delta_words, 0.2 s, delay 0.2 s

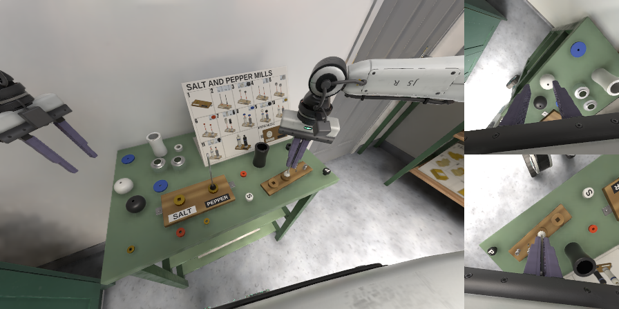R 190 374 322, 0 100 0, -94 0 35, 5. L -423 327 287, 16 98 -6, 33 0 94, 48. Base. Camera 468, 0 72 69, 100 0 0

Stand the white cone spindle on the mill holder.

R left 42 up 48 near 22 cw 1 close 5 L right 0 B500500500
